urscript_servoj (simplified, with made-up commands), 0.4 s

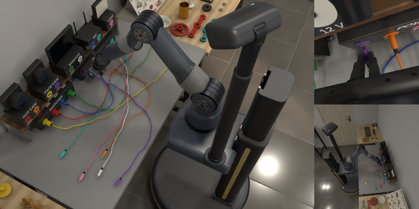R joints -1 52 83 0 15 1, 657 6 38, 50 0 -87, 0 -100 0, 11. Torso joints 488. Base. Camera -123 783 1320, 26 -50 -83, -88 -47 0
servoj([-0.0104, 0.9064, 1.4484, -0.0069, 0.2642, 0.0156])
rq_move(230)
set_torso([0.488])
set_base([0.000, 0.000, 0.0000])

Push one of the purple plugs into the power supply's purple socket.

servoj([-0.0109, 0.9353, 1.3790, -0.0073, 0.3045, 0.0166])
rq_move(255)
